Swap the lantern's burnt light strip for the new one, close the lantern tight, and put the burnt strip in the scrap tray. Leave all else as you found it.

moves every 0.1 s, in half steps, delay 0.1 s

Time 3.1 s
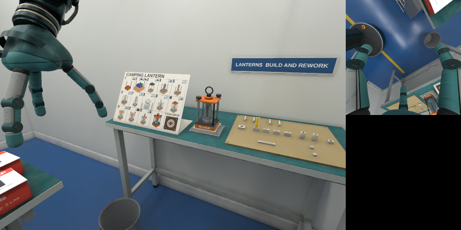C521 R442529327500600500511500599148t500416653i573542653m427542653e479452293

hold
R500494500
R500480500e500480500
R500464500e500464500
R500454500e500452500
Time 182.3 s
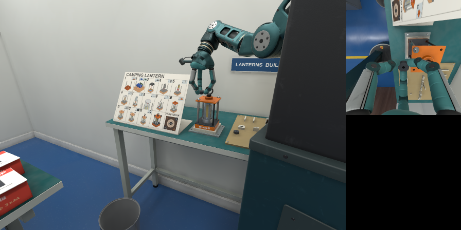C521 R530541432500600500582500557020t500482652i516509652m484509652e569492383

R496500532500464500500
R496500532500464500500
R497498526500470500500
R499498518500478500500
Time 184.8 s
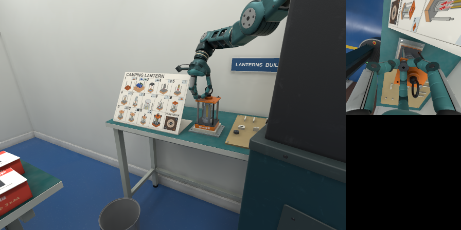C521 R529549441501600500579499561020t500482652i516509652m484509652e568485390

R500500500500586502500
R498500500500584500500t500509495i489493494m511493494
R498498500500558500500
hold
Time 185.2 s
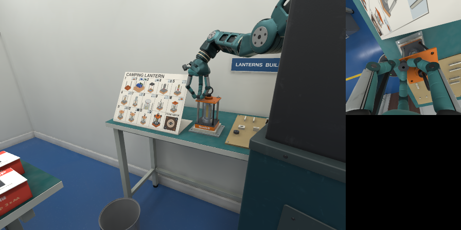C521 R529549441500600500600500505020t500482651i516509652m484509652e571495380

hold
hold
R498500500t500508496i490493495m510493495
Rt500504499i495497498m504497498
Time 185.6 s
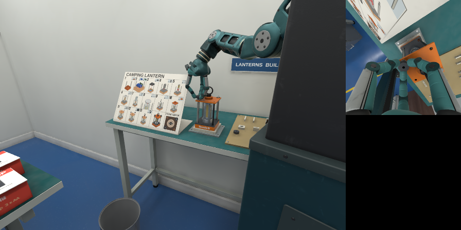C521 R529549441500600500600500501020t500482651i516509652m484509652e571495380

R500492500t500499500i501500500m499500500
R502482498t500499500
R502476500t500498500i501501500m499501500
R502478498
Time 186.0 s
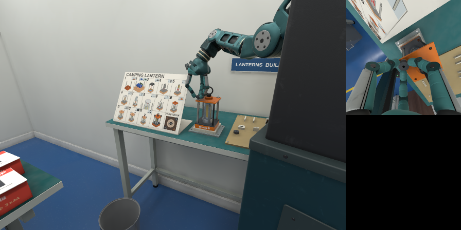C521 R529546441500600500600500501023t500481651i517510652m482510652e572495380

R502486500t500498500i502501500m499501500
Rt500498500m498501500
Rt500498500i502501500
Rt500498501
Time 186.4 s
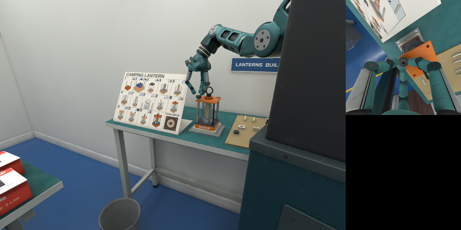C521 R529544441500600500600500501028t500478652i519511652m481511652e571494381

R500500500500496500500t500501501i499499501m501499501
R500500500500466500500t500504501i497498501m503498501
R500500500500434500500t500505500i496498500m504498500
R500500500500418500500t500502499i498499499m502499499
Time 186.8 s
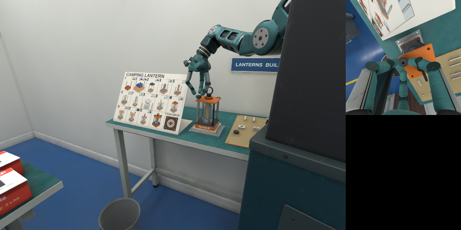C521 R529544441500600500597500525023t500481653i517510653m483510653e570491384

R500500500500416500500t500505498i494496497m506496497
R498498500500416500500t500501500i498499500m502499500
R498498500500422500500t500502499i497499499m503499499
R500500498500452500500t500505498i494496497m506496497
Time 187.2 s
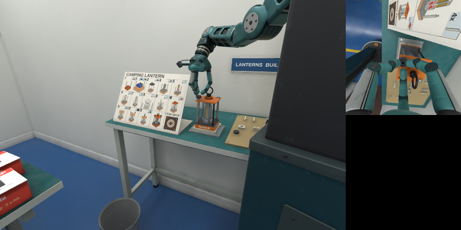C521 R529544441500600500565500576016t500484652i514508652m486508652e566479394

R500502498t500499501i501500501m499500501
R500502500500498500500t500501500i498499500m502499500
Rt500504498i494497497m506497497
Rt500498501i502501501m498501501
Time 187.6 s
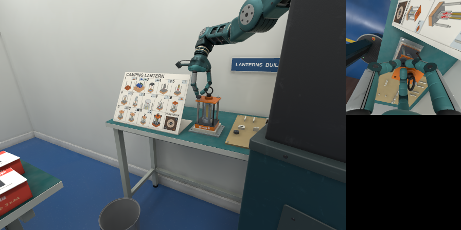C521 R529544441500600500559500581008t500487651i510506650m490506650e565476395

hold
R500502500500502500500
R502514500500516500500
R502524498500536500500
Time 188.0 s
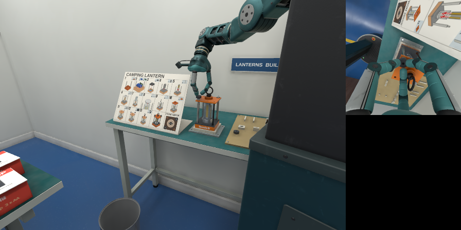C521 R529545441500600500562500578016t500483652i514508652m486508652e565477394

R502518498500568500500
R500514498500596500500m499501501
R500514498500610500500i501501501m498501502
R500512498500602500500
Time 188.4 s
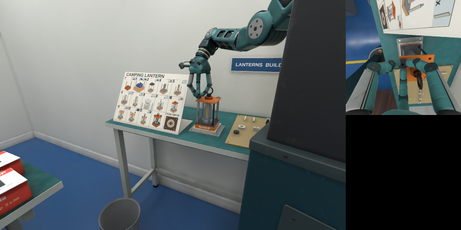C521 R529546441501600500596499527016t500483652i514508652m487508651e570490385

R498504500500552502500
R498494500500490502500
R500494500500436500500m498501502
R500496502500406498500
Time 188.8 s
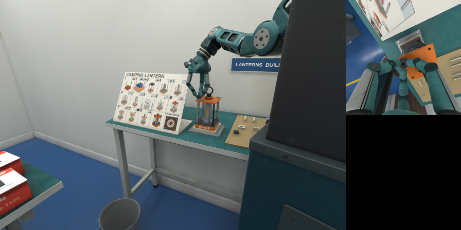C521 R529545441500600500597500525018t500483653i515509653m485509653e571492384

R500498500500396500500m500500499
R498498500500400500500
R498506498
R498516498498502500500
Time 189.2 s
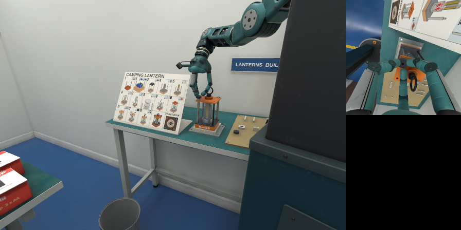C521 R529546441500600501564499577018t500483653i515509653m485509652e565478394

R502516500498556500500
R502512500500592500500m501500501
R502512498500610500500
R502510498500610500500i499500499
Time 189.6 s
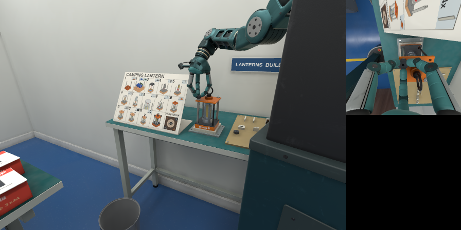C521 R529546441501600500595499531018t500483652i515509653m485508652e570489386

R500504498500564502500t500501500
R500494500500502502500
R500492500500448500500
R500496502500412500500
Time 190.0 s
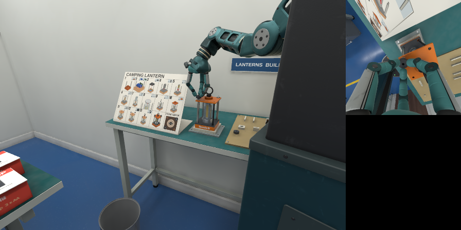C521 R529546441500600500598500521017t500483653i515509652m485508653e571492383

R500498502500396500500
R500498500500396500500
R498504498500434502500
R498514498500492502500
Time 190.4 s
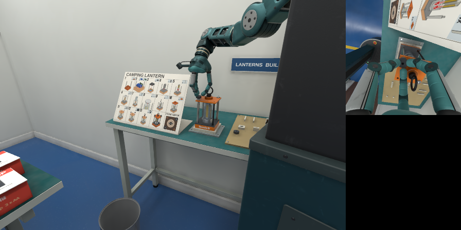C521 R529546441500600500564500577017t500483652i515508652m485508653e565478394

R500516500500548500500i500500501
R502514500500586498500
R502514500500608500500
R502512500500614500500
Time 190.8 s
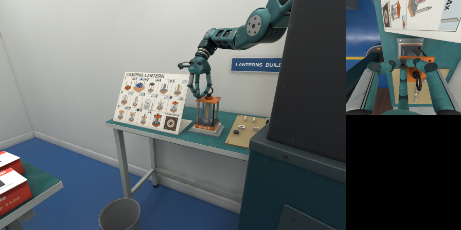C521 R529546441501600500594499535017t500483652i514508652m485508653e570489386

R500506500500576502500
R500496498500516502500
R500494500500486500500t500499500m500500499
hold
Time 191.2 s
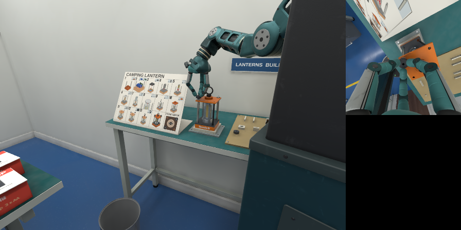C521 R529546441500600500599500510017t500483652i515509653m486508653e571493382

hold
R500498498t500501500m500500501
Rt500501500m500500501
hold
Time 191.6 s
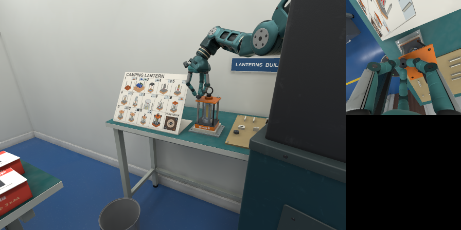C521 R529545441500600500599500511017t500483652i515509653m485508653e571493382

R500500500500490500500
R500500500500450500500
R500500500500410500500
R500498502500396500500
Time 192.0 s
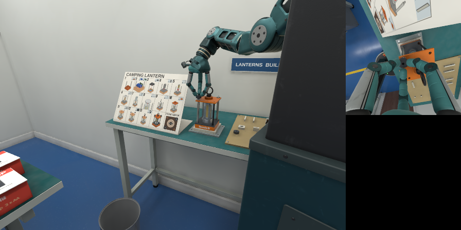C521 R529545441500600501590499544017t500483652i515509653m485508653e569488387

R500500502498404500500
R498508500498450500500
R498516498500508500500
R502516498500560500500
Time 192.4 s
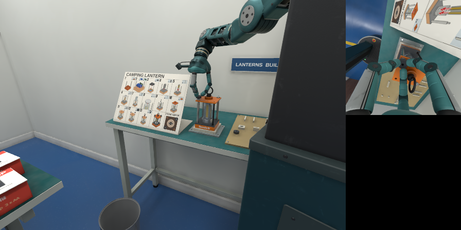C521 R529546441501600500568499574017t500484652i515509653m486508652e566478394

R503514496500594500500
R500514498500610500500
R498512498500608502500
R500502498500558502500i500500499
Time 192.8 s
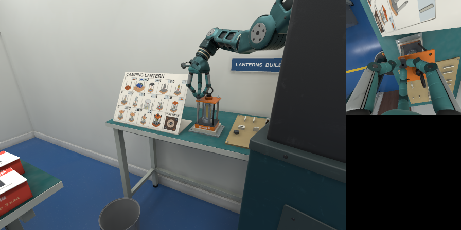C521 R529546441501600500599499511017t500484652i515509653m485508652e571493382

R500494498500496502500t500499501
R500494500500444500500i499499499
R500496502500410500500
R500498502500396500500
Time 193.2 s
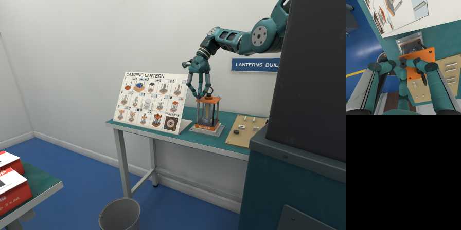C521 R529546441500600500591500541017t500483653i515508652m485508653e570488387

R498498500500398500500
R498506498500440500500
R498516498500496500500
R502516500500552500500
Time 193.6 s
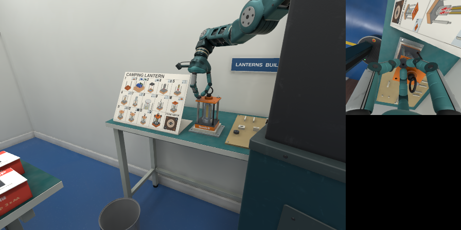C521 R529546441500600500566499575017t500483653i514508652m485508652e565478394

R502514500500590500500
R502514500500608500500t500501499i501500501
R502514500500612502500
R500506498500570502500
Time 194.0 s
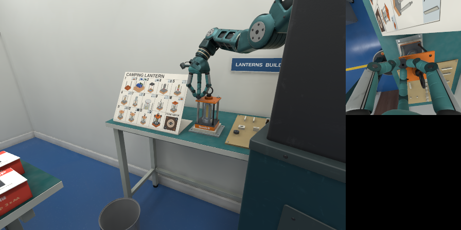C521 R529546441501600500599499514017t500483652i514508652m485508652e571492383

R500496498500510502500
R500494500500452500500
R500496502500414500500
R500498502500398500500
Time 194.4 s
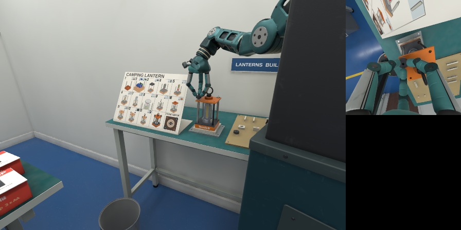C521 R529546441501600500593499538017t500483652i515509653m485508653e570489386

R500498500500398500500
R498502498500430502500
R498514498498484502500
R500518500500540500500
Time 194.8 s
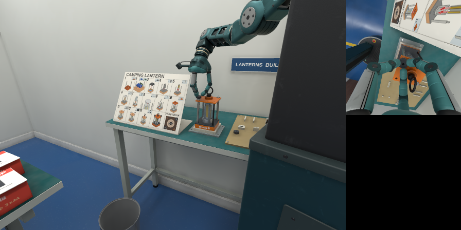C521 R529546441500600500565500576017t500484652i515508653m485508652e566478394

R502512500500584498500t500500501
R502512498500606500500
R500512500500612500500
R500506500500580502500
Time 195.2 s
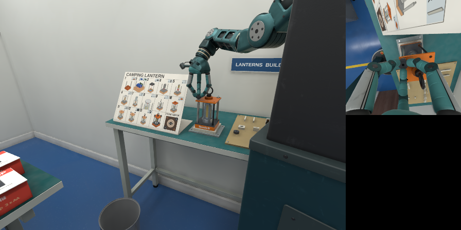C521 R529546441501600500598499518018t500483653i515509653m485508652e571492383

R500496498500522502500
R500494500500464500500
R500496502500420500500
R500498500500400500500
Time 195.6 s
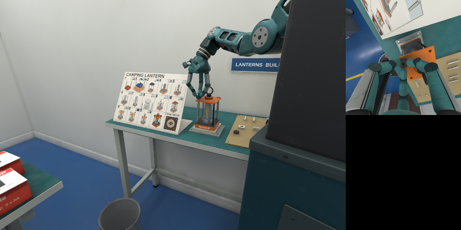C521 R529546441501600500594499534017t500483653i515509653m485508653e570490386

R500498500500398500500
R500502500500420500500
R498510498500474500500
R500518498500530500500
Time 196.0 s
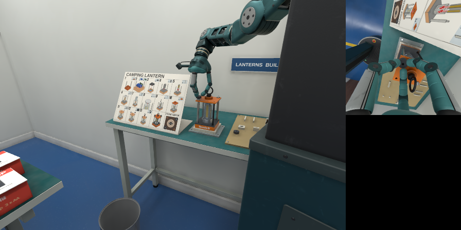C521 R529546441500600500564499576017t500484653i515509653m485508653e565478394

R502514500500576500500t500499500
R502514498500602500500t500499500
R500514498500612500500
R500510500500592502500
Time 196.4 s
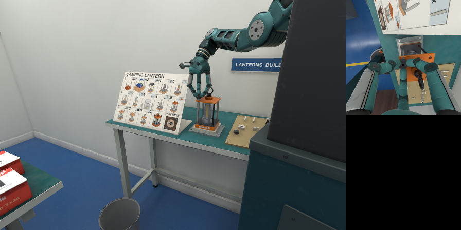C521 R529546441501600500598499522017t500483652i515509653m486508652e570491384

R500500498500534502500
R500494498500474500500i499499499
R500494502500428500500
R500498502500402500500
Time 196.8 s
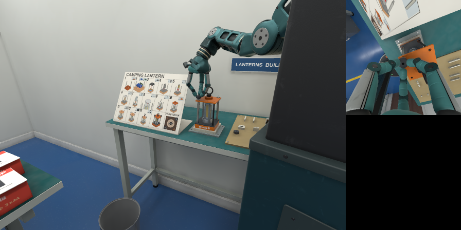C521 R529546441501600500595499530017t500483653i514508652m485508653e570490385

R498498500500396500500
R498500500500412500500i500500501
R498508500500462502500
R500518498500518500500
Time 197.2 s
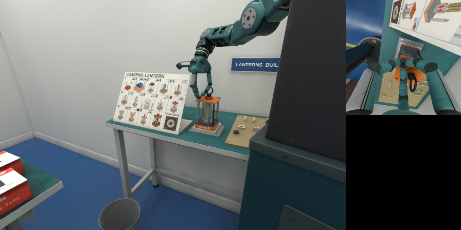C521 R529546441500600500564500577017t500483653i514508653m485508653e565478394

R502516498500568500500
R502514498500600500500
R502514498498612500500
R500510498498600502500t500501500
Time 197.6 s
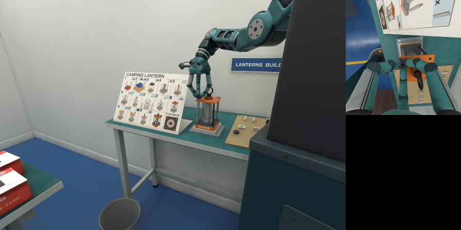C521 R529546441501600500597499525017t500482653i514508653m486508652e570490385

R498502498500546502500i500500499
R500494498500486500500
R500494500500434500500i500500499
R500496502500406500500
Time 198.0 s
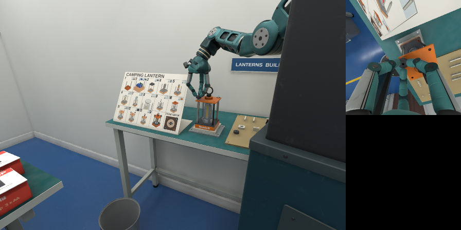C521 R529546441501600500596499527017t500483653i514508652m485508653e570491384

R498498502500396500500
R498500500500404502500
R498508498500452502500
R500516498500508500500
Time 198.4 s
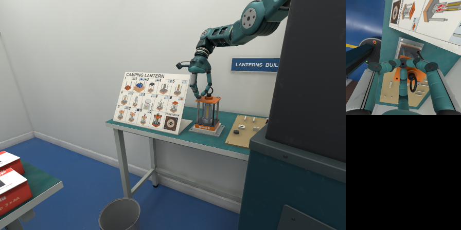C521 R529546441500600500564500577017t500484652i515508652m486508653e565478394

R502516498500560500500
R502514498500594500500
R500514498500610500500
R498514498500608500500
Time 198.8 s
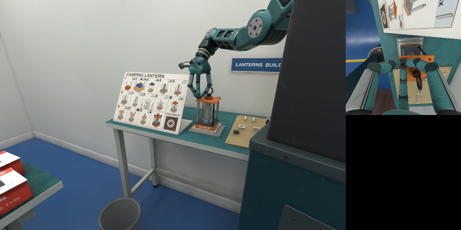C521 R529546441501600500596499530017t500483653i515508652m486508652e570490385

R498504498500558502500m498501501
R498496500500502502500
R500494502500484500500
hold
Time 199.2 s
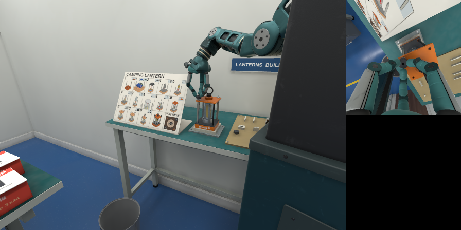C521 R529546441500600500599500512017t500483653i515509652m485509652e571493382

R500498498m501500500
hold
hold
hold
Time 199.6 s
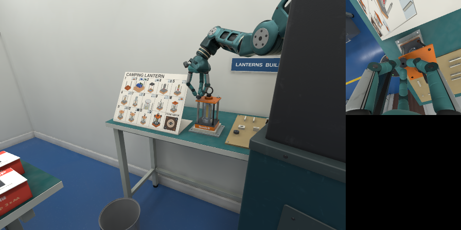C521 R529545441500600500599500512017t500484653i515509652m485508652e571493382

R500502502500454500500
R500502500500410500500
R500498502500394500500
R500500500498400500500
